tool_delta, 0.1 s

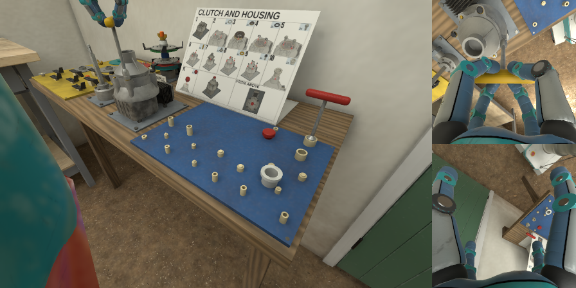R 394 -212 -61, 0 100 0, -68 0 73, 126, tips 0 -73 123, 72 0 123, 0 72 123, -72 0 123. L -222 36 477, -1 100 0, 88 1 -48, 18, tips 0 15 122, 16 0 122, 0 -17 122, -16 0 122. Base. Head 47 37. Camera 1089, 0 61 79, 100 0 0

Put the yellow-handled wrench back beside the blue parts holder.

R500500500 L500501494500500497485t498483489i483506490m492520489r524505485 B500500500 E500500
